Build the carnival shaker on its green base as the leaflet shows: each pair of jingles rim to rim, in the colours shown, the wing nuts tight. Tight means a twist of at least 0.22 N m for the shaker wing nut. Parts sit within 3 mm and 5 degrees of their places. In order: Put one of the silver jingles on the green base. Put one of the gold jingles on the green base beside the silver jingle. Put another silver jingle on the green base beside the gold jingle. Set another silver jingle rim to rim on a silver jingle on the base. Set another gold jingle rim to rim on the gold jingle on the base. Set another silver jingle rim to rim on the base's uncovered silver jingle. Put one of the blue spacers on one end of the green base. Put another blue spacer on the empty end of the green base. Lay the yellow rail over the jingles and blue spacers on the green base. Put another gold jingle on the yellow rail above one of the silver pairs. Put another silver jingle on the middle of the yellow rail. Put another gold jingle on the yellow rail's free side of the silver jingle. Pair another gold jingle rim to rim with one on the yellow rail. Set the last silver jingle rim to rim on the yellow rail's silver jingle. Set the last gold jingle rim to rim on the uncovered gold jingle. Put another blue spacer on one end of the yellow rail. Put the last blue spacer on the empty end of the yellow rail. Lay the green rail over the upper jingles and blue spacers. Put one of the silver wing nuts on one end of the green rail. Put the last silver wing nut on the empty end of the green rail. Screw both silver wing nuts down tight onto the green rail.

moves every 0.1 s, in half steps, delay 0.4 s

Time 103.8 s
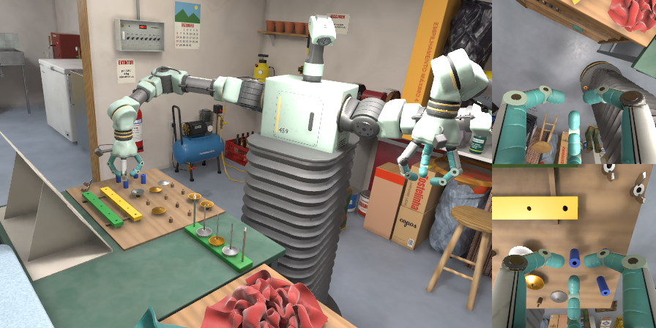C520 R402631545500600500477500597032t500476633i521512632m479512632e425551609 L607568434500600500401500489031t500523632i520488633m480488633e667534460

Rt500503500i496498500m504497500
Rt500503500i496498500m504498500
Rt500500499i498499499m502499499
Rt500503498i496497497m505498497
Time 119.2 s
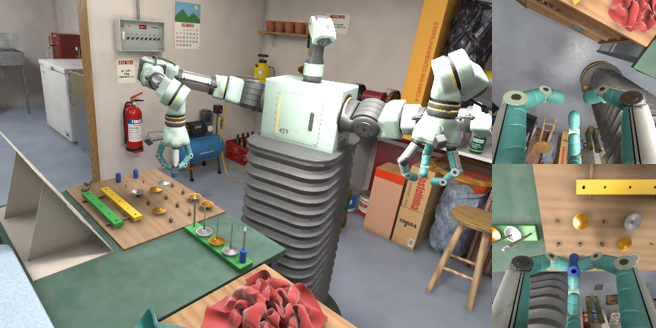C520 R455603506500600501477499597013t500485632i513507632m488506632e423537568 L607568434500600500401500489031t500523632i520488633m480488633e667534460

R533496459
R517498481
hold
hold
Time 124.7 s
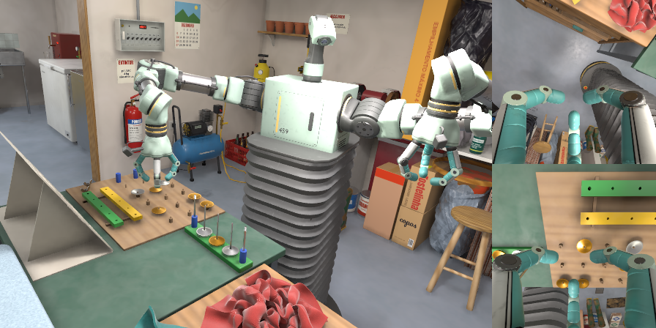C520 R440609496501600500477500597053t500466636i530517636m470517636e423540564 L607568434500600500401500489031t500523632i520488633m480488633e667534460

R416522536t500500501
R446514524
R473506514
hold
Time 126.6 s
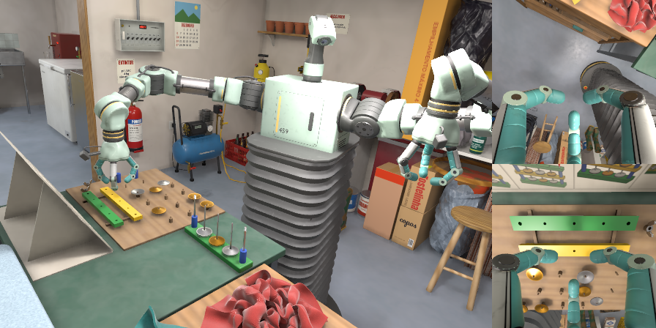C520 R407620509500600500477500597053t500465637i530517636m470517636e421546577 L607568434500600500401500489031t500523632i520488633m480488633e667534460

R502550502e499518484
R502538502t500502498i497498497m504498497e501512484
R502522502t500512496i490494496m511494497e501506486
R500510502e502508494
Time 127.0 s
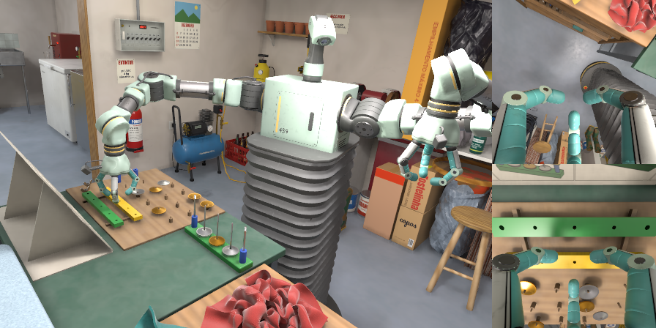C520 R407632509500600500477500597053t500465637i530517636m470517636e421552575 L607568434500600500401500489031t500523632i520488633m480488633e667534460

Rm506497499
Rt500492502i495497499m500500499
Ri495498500
Rt500502499i499501499m503499498
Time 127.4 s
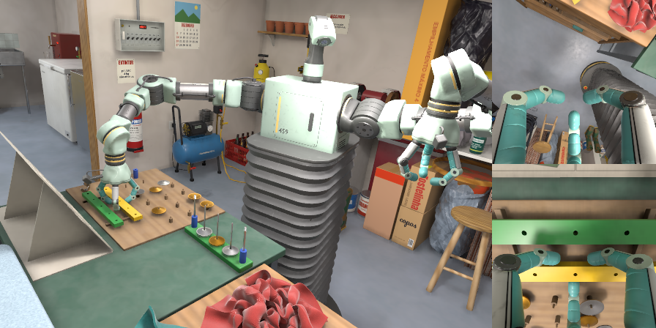C520 R408638509500600500477500597045t500469635i526515634m474515634e421554574 L607568434500600500401500489031t500523632i520488633m480488633e667534460

Rt500512496i497500498m506497497
Rt500513496i496499497m508496497
Rm507496497
R502484502t500504498i495499498
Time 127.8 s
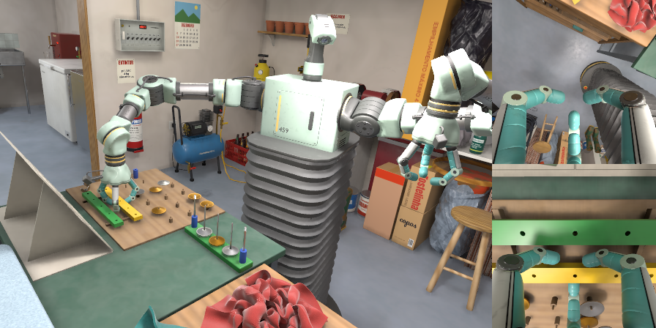C520 R407639509500600500477500597039t500468635i521510633m475514633e421555574 L607568434500600500401500489031t500523632i520488633m480488633e667533460

R502466502t500502499
R508434497
R518408493i496501499
R541394481
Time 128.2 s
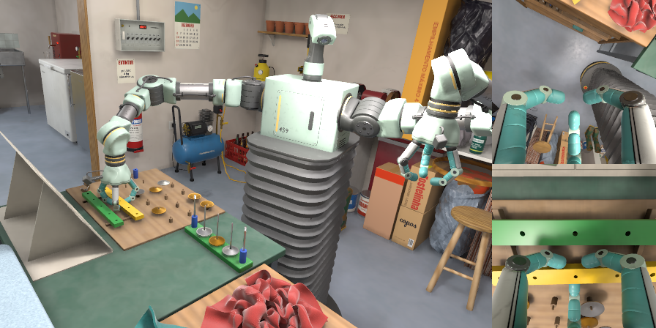C520 R407639509500600500477500597032t500479632i520509632m476515633e421555574 L607568434500600500401500489031t500523632i520488633m480488633e667533460

R566398467
R587408455
R600420446
R606432442
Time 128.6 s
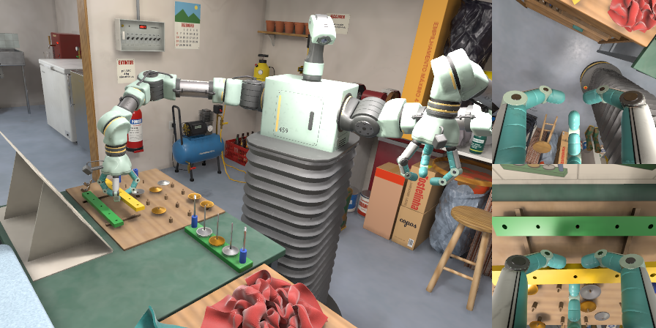C520 R409628508500600500477500597031t500478632i519509632m476515633e421551575 L607568434500600500401500489031t500523632i520488633m480488633e667533460

R612444439
R616458439
R620472439i496502499
R622486439
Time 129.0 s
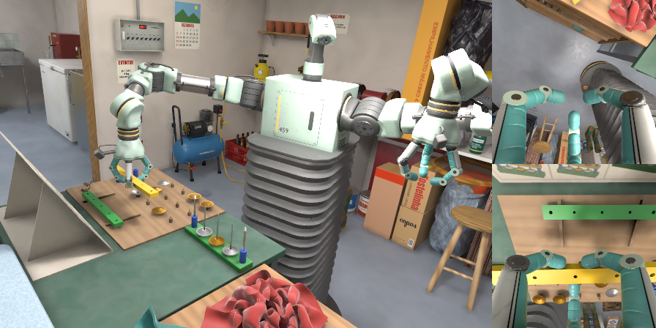C520 R423613500500600500477500597031t500479632i519509632m476515633e422543571 L607568434500600500401500489031t500523632i520488633m480488633e667533460

R624494437
R624496437
R623496435
R622498437
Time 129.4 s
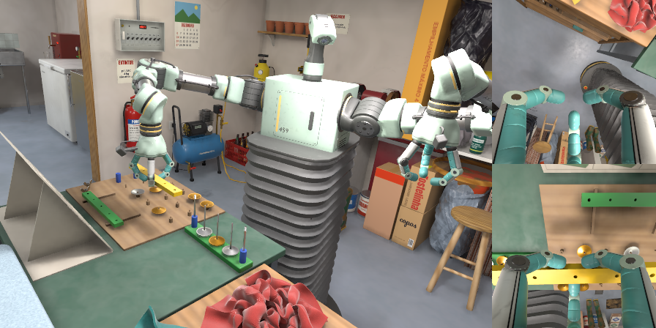C520 R442607489500600500477500597031t500479632i519510632m476515633e424538559 L607568434500600500401500489031t500523632i520488633m480488633e667533460

R622498437
R618498439m508495496
R614496441
R597496451
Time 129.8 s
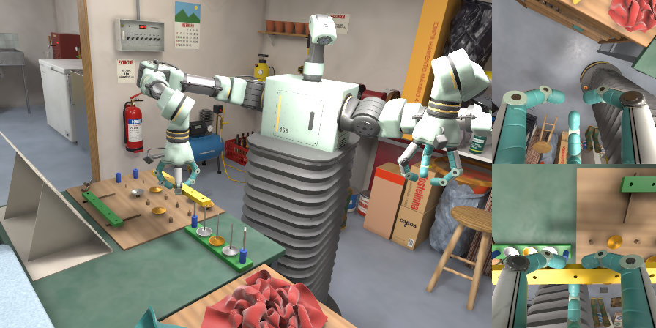C520 R463606478500600500477500597032t500479632i519510632m476515633e430538543 L607568434500600500401500489031t500523632i520488633m480488633e667533460

R575496462
R548496476
hold
R508498499
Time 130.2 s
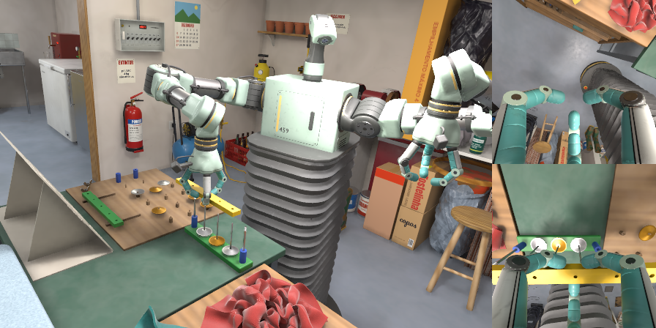C520 R483607467500600500477500597031t500479632i519510632m476515633e440539526 L607568434500600500401500489031t500523632i520488633m480488633e667533460

hold
hold
hold
hold
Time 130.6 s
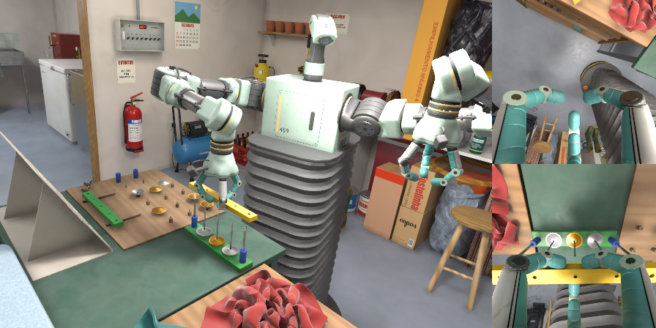C520 R491606463500600500477500597031t500479632i519510632m476515633e447539518 L607568434500600500401500489031t500523632i520488633m480488633e667533460

hold
R498498504
hold
hold
R498496504
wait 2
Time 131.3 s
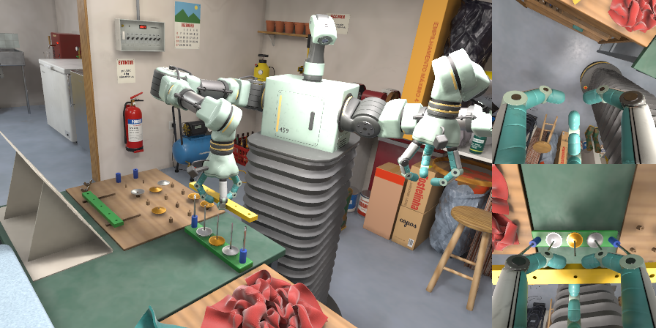C520 R491606463500600500477500597031t500479632i519510632m476515633e447539518 L607568434500600500401500489031t500523632i520488633m480488633e667533460

hold
R498504500502502500500
R496512498504504498500
R494518496
R494516496504504496500
R496510498
hold
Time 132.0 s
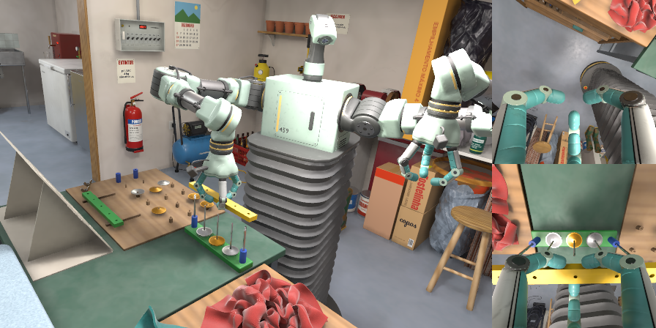C520 R491606463500600500477500597031t500479632i519510632m476515633e447539518 L607568434500600500401500489031t500523632i520488633m480488633e667533460

hold
hold
R502506502
R502514502
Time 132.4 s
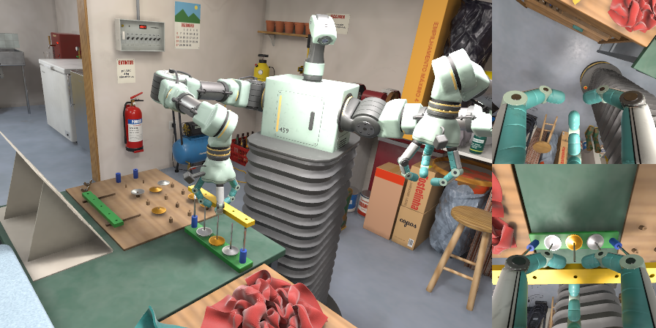C520 R490609462502600502479498598031t500479632i519510632m476515633e447541517 L607568434500600500401500489031t500523632i520488633m480488633e667533460

R502522502
R500522504
R500522504
R500524504498498500500
R498532502
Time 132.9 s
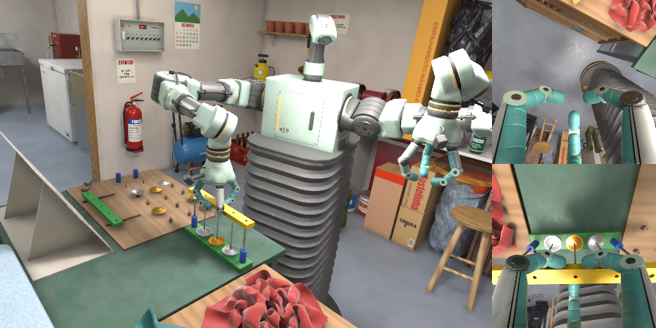C520 R490611462502600503479498598031t500479632i519510632m476515633e448542517 L607568434500600500401500489031t500523632i520488633m480488633e667533460

R498542504
R500552504500500500500
R500556504
R500552502
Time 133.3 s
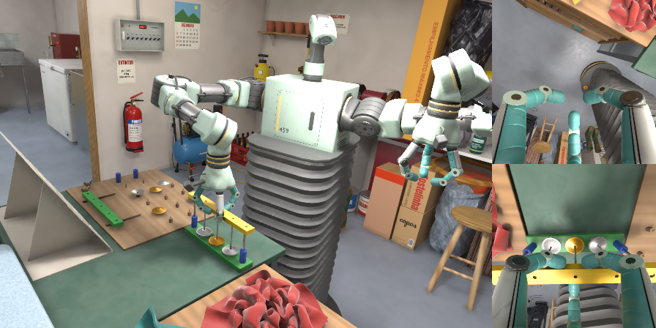C520 R491615462502600503479498598031t500479632i519510632m476515633e447545516 L607568434500600500401500489031t500523632i520488633m480488633e667533460

R500540502t500501500i498501500m507497497
R500524502i499500500m502499499
Rt500499500i501500500m499500500
R500504504t500498500i502501500m498501500
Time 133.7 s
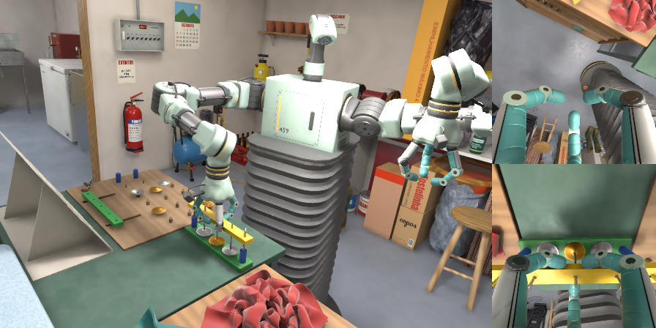C520 R490624462502600503479498598031t500479632i519510632m476514633e448551516 L607568434500600500401500489031t500523632i520488633m480488633e667533460

R500500504t500496500i503502500m498501500
Rt500495501i504503500m497502501
Rt500490501i507505501m495503503
Rt500492501i506505501m498501501
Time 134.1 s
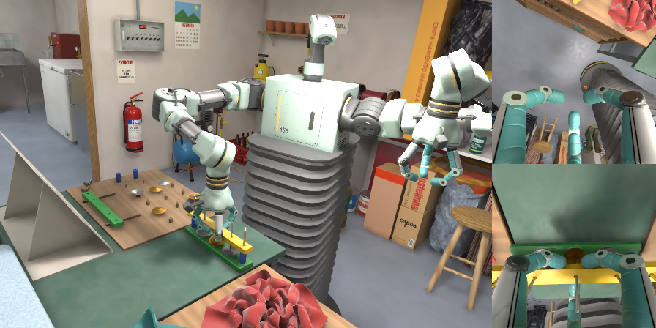C520 R490629462502600502479498598033t500478633i520510632m475515634e448554516 L607568434500600500401500489031t500523632i520488633m480488633e667533460

Rm500499499
Rt500499500i502502501
R498486502
R498466502
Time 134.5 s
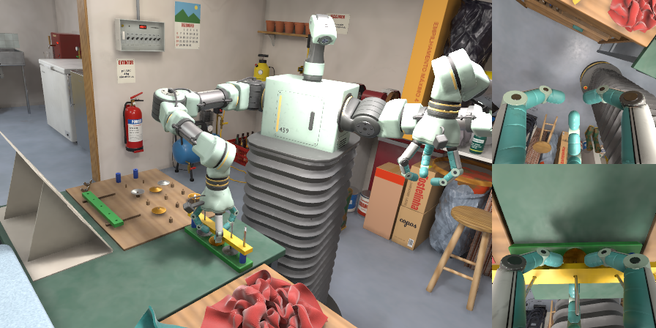C520 R491630462502600502479498598044t500472634i524513632m471517635e448554516 L607568434500600500401500489031t500523632i520488633m480488633e667533460

R498432502
R500400502
R499380508
R497380518
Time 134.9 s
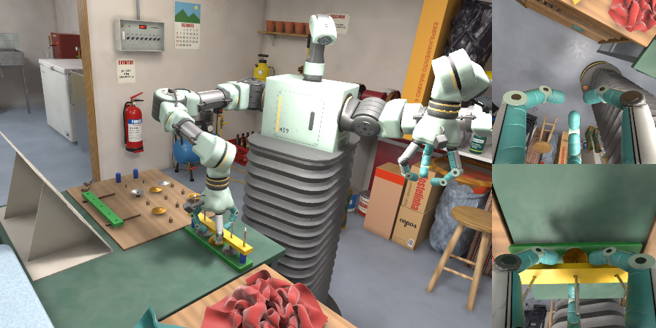C520 R491629462502600502479498598050t500467634i528516634m471516634e448554516 L607568434500600500401500489031t500523632i520488633m480488633e667533460

R491404543
R486440575500500500500
R478474608498500502500
R472496630
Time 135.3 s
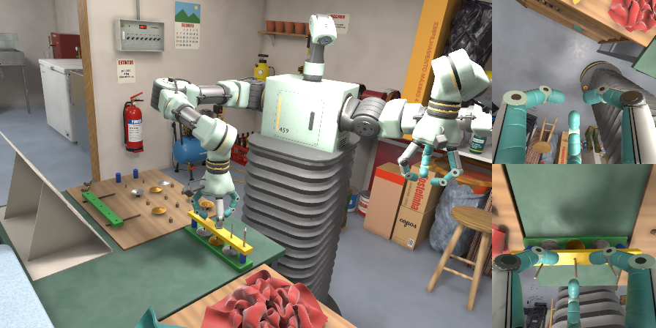C520 R490616462502600502479498598050t500467634i528516634m471516634e447545517 L607568434500600500401500489031t500523632i520488633m480488633e667533460

R470508641
R471514643498498502500
R472528638
R476552628
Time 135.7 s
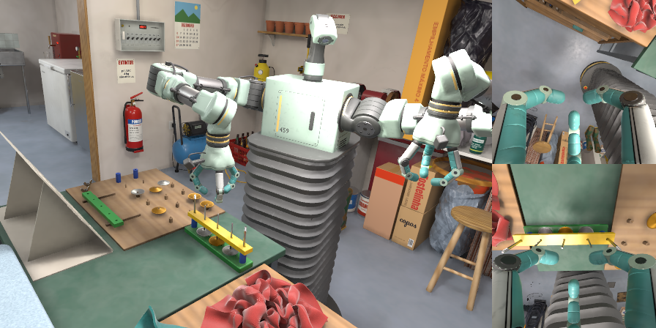C520 R488603472502600502479499598050t500467634i528516634m471516634e442537524 L607568434500600500401500489031t500523632i520488633m480488633e667533460

R478578610
R483598590
R487596567
R492580549
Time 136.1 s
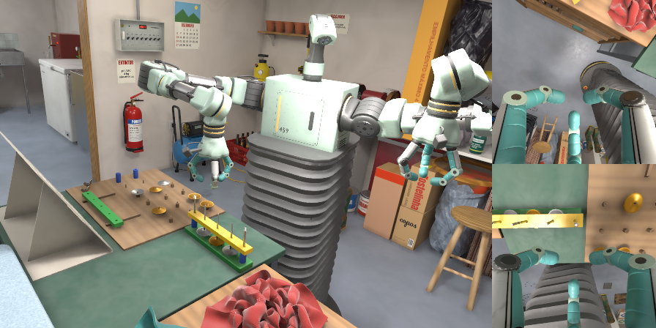C520 R483606495500600499478501597050t500467634i528516634m471516634e431538541 L607568434500600500401500489031t500523632i520488633m480488633e667533460

R494552533
R497526518
hold
hold
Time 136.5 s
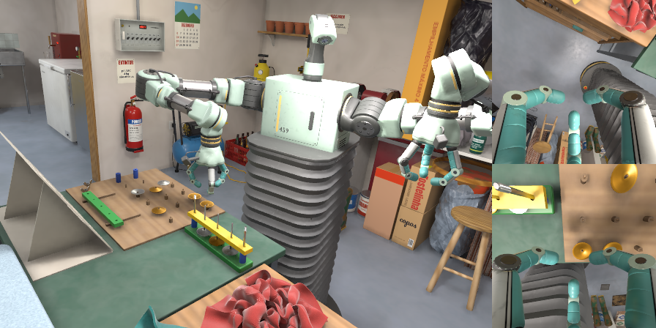C520 R480620511500600500478500597050t500467634i528516634m471516634e425548553 L607568434500600500401500489031t500523632i520488633m480488633e667533460

hold
hold
hold
R500512504
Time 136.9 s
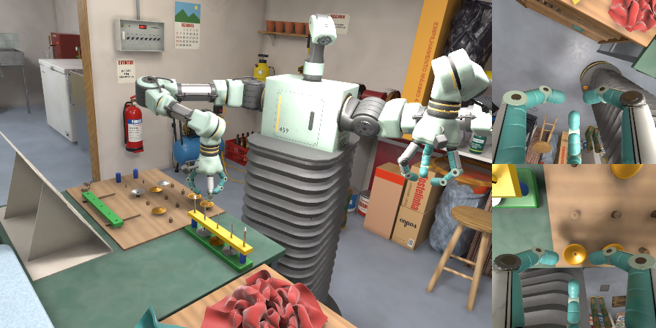C520 R479627515500600500478500597050t500467634i528516634m471516634e424553555 L607568434500600500401500489031t500523632i520488633m480488633e667533460

R498524504
R498536504
R498536504
R500532504
R500526504t500504499i497498499m504498499e502514496
R500518504t500505499i496498499e502508496
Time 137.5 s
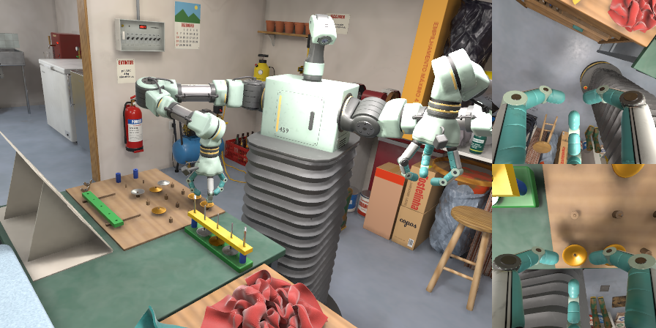C520 R480629515500600500478500597050t500467634i528516634m471516634e424554555 L607568434500600500401500489031t500523632i520488633m480488633e667533460

Rm504498499
Ri495497499m505497499
R500500502t500497501i498499499m502499499
Rt500499500i496498498m504498498
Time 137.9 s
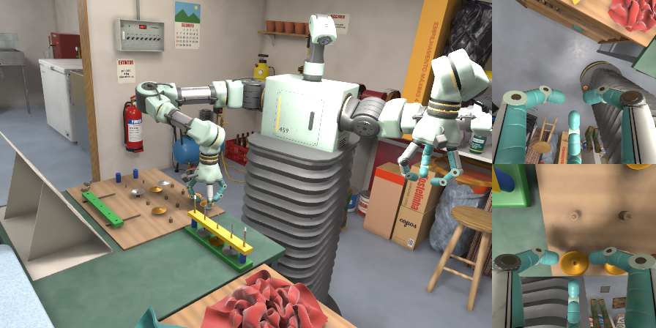C520 R479635515500600500478500597050t500467634i528516634m471516634e424558555 L607568434500600500401500489031t500523632i520488633m480488633e667533460

Rt500501499i496497497m504498497
Ri496498498m504498498
Ri497498499
R500488502
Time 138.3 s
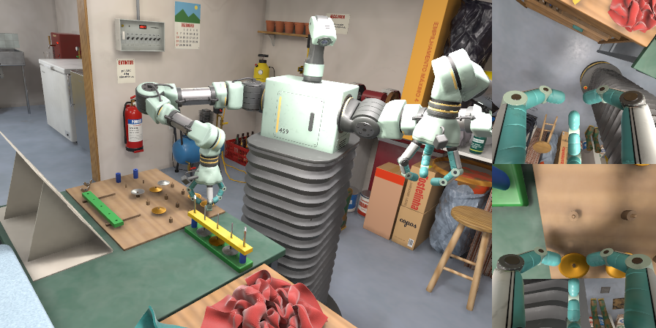C520 R479636515500600500478500597042t500470633i525514633m475514633e424558554 L607568434500600500401500489031t500523632i520488633m480488633e667534460

R500470502i498498500m503498499
R498440502t500503499i496497499m504497499
R500410502i494497499m505497499
R500386502
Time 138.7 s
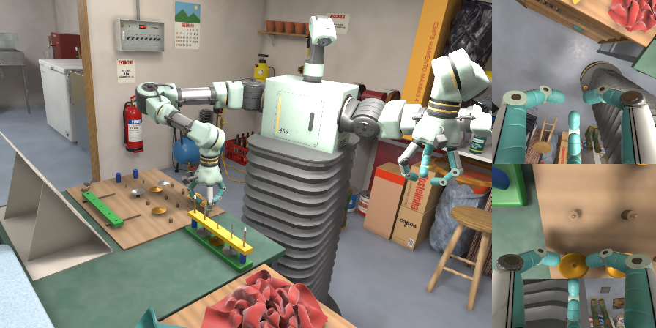C520 R479636515500600500478500597040t500470633i523514631m476513632e425558554 L607568434500600500401500489031t500523632i520488633m480488633e667534460

R500372500i495498498m505498498
R505380490
R512402471
R522436442
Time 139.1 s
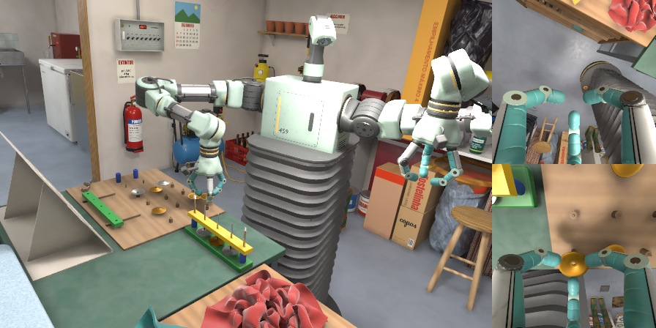C520 R479626515500600500478500597038t500471633i523513633m477512632e424553555 L607568434500600500401500489031t500523632i520488633m480488633e667534460

R531468411
R540490389t500502499i496498498m504498498e546486392
R545500376
R547504374
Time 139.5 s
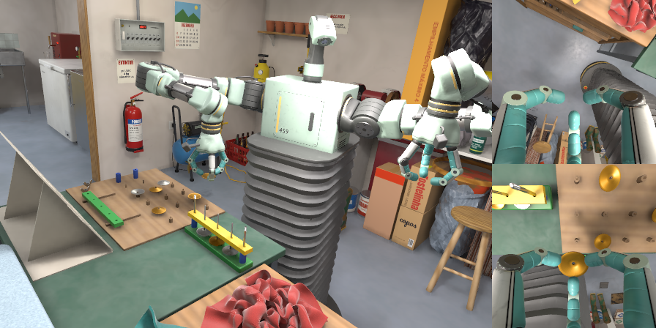C520 R480608512500600500478500597038t500471633i523513633m477512633e425541556 L607568434500600500401500489031t500523632i520488633m480488633e667534460

R547504376
R545504376i495498497m505498497
R545502376
R543502376
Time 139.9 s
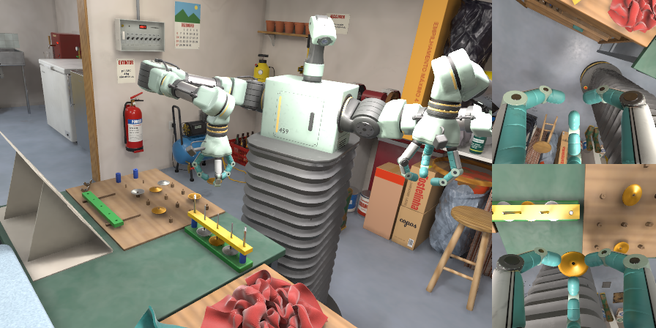C520 R487605494500600501478499597038t500471633i523513633m477512633e432537540 L607568434500600500401500489031t500523632i520488633m480488633e667533460

R543504382
R537502399
R528502422
R518498450
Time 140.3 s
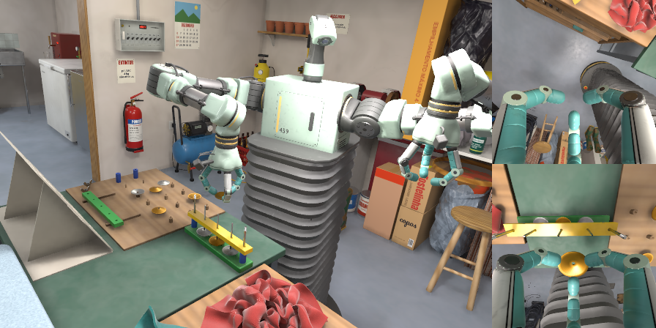C520 R494606475500600501478499597038t500471633i523512633m477512632e443538523 L607568434500600500401500489031t500523632i520488633m480488633e667534460

R508498477
Ri496498498m504498498
hold
R498498502498500500500
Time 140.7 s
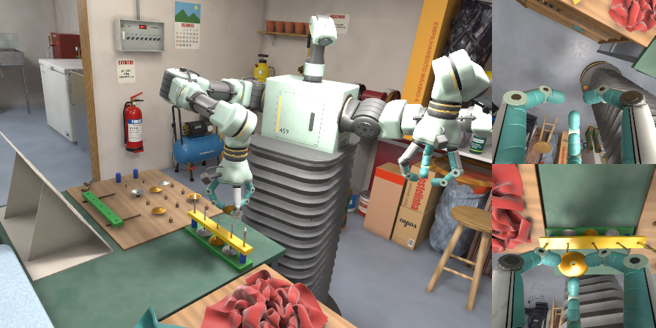C520 R501607455500600501478499597038t500471633i523512633m477512632e456539510 L607568434500600500401500489031t500523632i520488633m480488633e667533460

hold
hold
R500508506
R501520508
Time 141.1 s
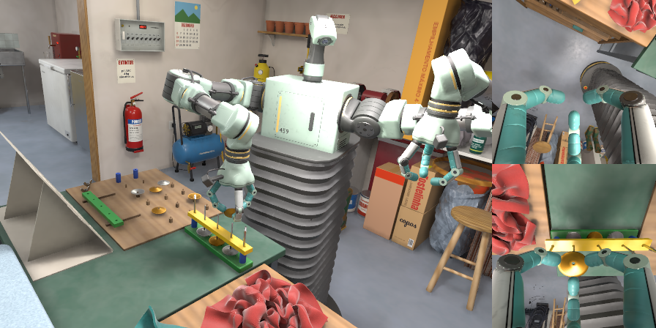C520 R501607453500600500478500597038t500471633i523512633m477512632e458539508 L607568434500600500401500489031t500523632i520488633m480488633e667533460

R501530508
R500530506
R500530504
R500530502
R500540502
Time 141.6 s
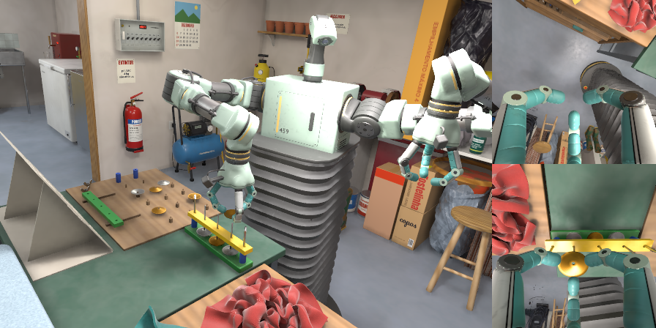C520 R501609453500600500478500597038t500471633i523512633m477512632e458540508 L607568434500600500401500489031t500523632i520488633m480488633e667533460

R500550504
R500550504
R500542504t500501499i497499498m503499498
R498526502t500501500i499500500m501500500
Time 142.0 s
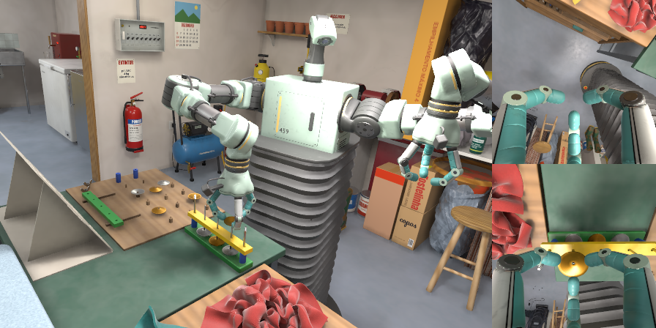C520 R502614453500600500478500597038t500471633i523512633m477512632e458543508 L607568434500600500401500489031t500523632i520488633m480488633e667533460

Rt500499500i501500500m499500500
R498504502t500498500i502501500m498501500
Rt500496500i503502500m497502500
Rt500495502i506503502m494504502
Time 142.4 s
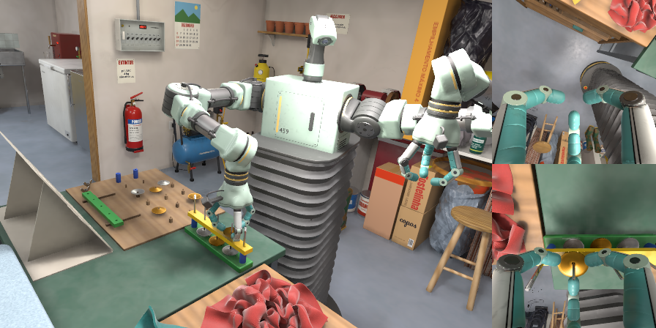C520 R502623453500600500478500597038t500471633i523512633m477512632e458549507 L607568434500600500401500489031t500523632i520488633m480488633e667533460

Rt500497502i505504503m495504503
hold
Rt500501500m498501501
R500486504t500501500
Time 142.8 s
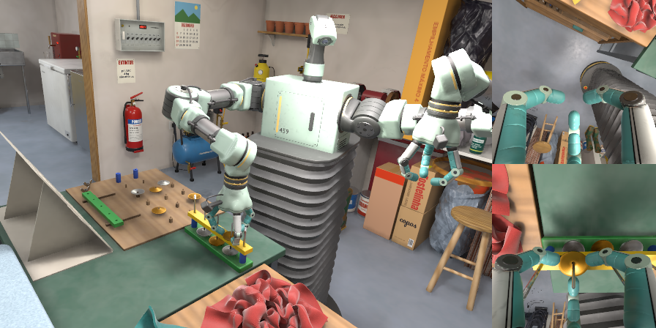C520 R502625453500600500478500597042t500468633i525513633m476513632e458550507 L607568434500600500401500489031t500523632i520488633m480488633e667533460

R500466504
R500434502t500499501
R500404502
R491392511t500501499i498499499m502499499
